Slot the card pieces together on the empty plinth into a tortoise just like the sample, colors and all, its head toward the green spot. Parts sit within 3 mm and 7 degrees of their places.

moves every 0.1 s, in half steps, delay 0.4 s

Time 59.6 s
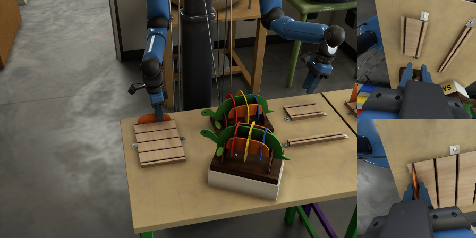C538 R476745568509600502519500402009e474682647 L621722576475597495519500402022e595677646

R500478500
R502456500
R510434500498500498500
R530414502496500497500
R555404502496500497500
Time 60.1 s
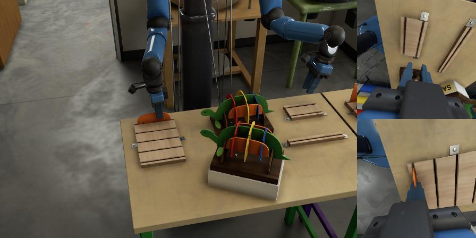C538 R476744568508600502519500402003e474682647 L621722576475597495519500402022e595677646

R583410503496500497500
R603426503494500497500
R615448503495500495500
R621464504497500495500
R623472505496500497500
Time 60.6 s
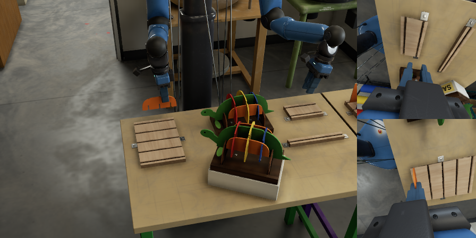C538 R484723569510600499519497402003e475682648 L621722576475597495519500402022e595677646

R623478505
R623480505
R623480507
R623480507502498498500
R619484508504498501500
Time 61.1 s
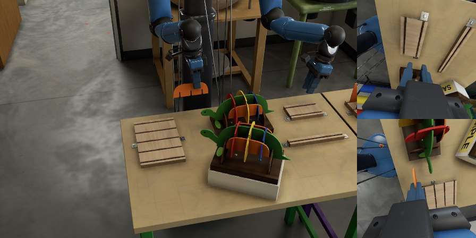C538 R516711570511599494518492402003e478681642 L621722576475597495519500402022e595677646

R606492508506500501500
R588498506506500501500
R562504503504500501500
R536506503502500500500
R516504503
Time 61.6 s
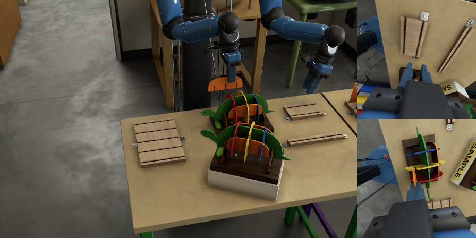C538 R549706572510599496519494402003e492678630 L622722576475597495519500402022e595677646

hold
R500500500
hold
R500502500
R502512500
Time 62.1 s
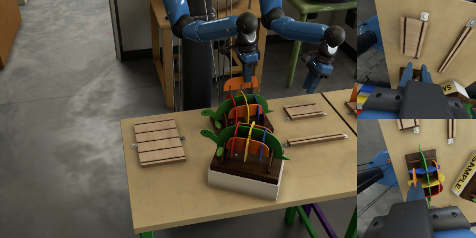C538 R561707573509600499519497402003e501675626 L622722576475597495519500402022e595677646

R502524502
R500530502
R500530502
R500530502498500500500
R499530504496500499500
R499532506
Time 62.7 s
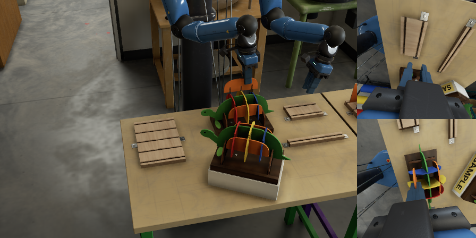C538 R561710573509600499519497402003e500675626 L622722576475597495519500402022e595677646

R499530504496500497500
R500528502
R500528500
R500528500
R500524500
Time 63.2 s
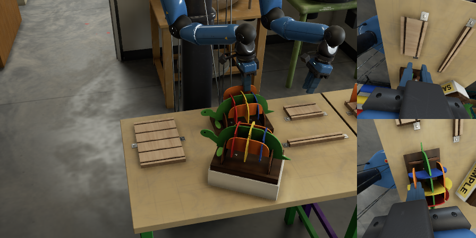C538 R561719574509600498519496402003e498676628 L622722576475597495519500402022e595677646

R500512498506500501500
R500500498510500502500
R500498498508500501500
hold
hold
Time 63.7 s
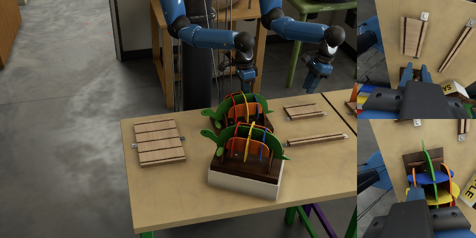C538 R561727574510599497519495402003e497677630 L622722576475597495519500402022e595677646

hold
R500500500500500500519
hold
hold
hold
hold
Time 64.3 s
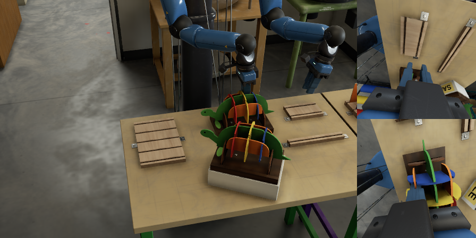C538 R561727574509600502519500402003e498676628 L622722576475597495519500402022e595677646

hold
R500494502
R500484502
R500468500
R500450500
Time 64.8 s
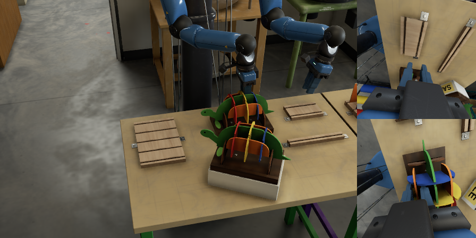C538 R561727574509600502519500402022e498676627 L622722576475597495519500402022e595677646

R494440499
R484444497
R465462493
R439486489
R415506484
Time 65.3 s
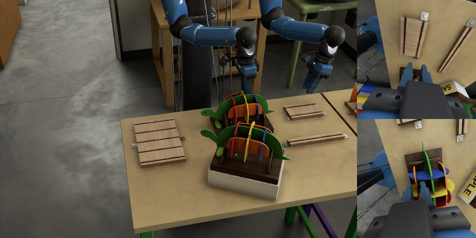C538 R561718574509600501519500402022e499675627 L622722576475597495519500402022e595677646

R398518481
R388524479
R384526480
R384526480
R384526478
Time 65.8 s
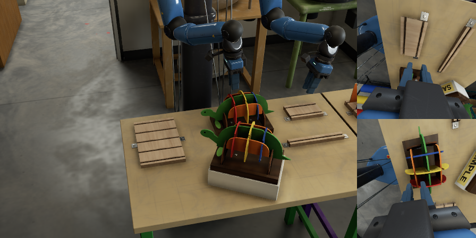C538 R546713571509600502519500402022e493677628 L622722576475597495519500402022e595677646

R394524480
R408520483
R429516487
R455510492
R476506496
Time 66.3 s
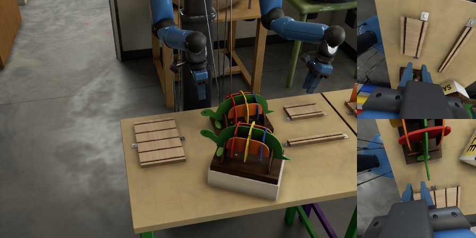C538 R514720565510600502519500402022e481680635 L622722576475597495519500402022e595677646

hold
hold
hold
hold
hold
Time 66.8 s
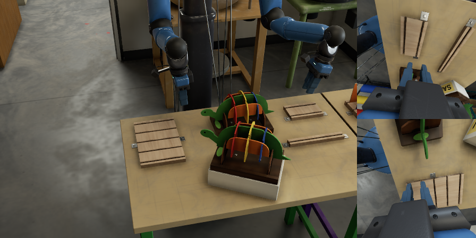C538 R500723562509600502519500402022e477681637 L621722576475597495519500402022e595677646

hold
hold
hold
hold
hold
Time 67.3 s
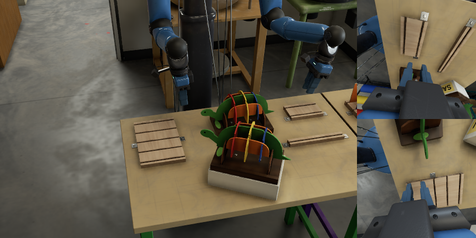C538 R500723562509600501519500402022e477681637 L621722576475597495519500402022e595677646

hold
hold
hold
hold
hold
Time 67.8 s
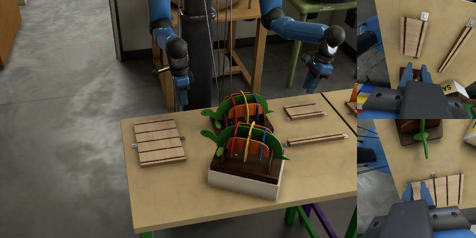C538 R500723562509600501519500402022e477681637 L622722576475597495519500402022e595677646

done
